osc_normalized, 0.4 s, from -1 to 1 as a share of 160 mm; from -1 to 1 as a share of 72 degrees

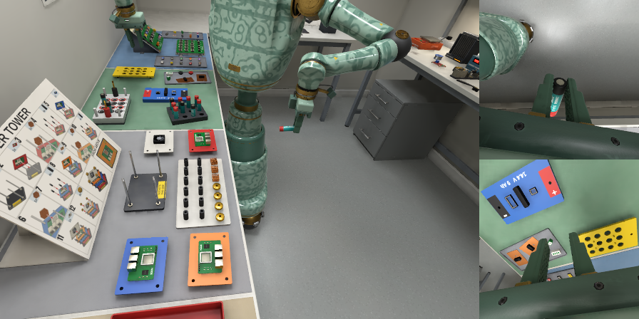R 310 -390 1087, -18 0 -98, 49 -87 -9, 28. L 308 370 990, 0 0 -100, 90 44 0, 17. Base. Camera 1085 573 1488, -67 -35 -65, -53 84 9

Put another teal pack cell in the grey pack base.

[0.000, 0.000, 0.000, 0.000, 0.000, 0.000, 0.49, 0.169, -0.405, 0.094, 0.001, 0.000, -0.081, 0.84, 0.000, 0.000, 0.000]
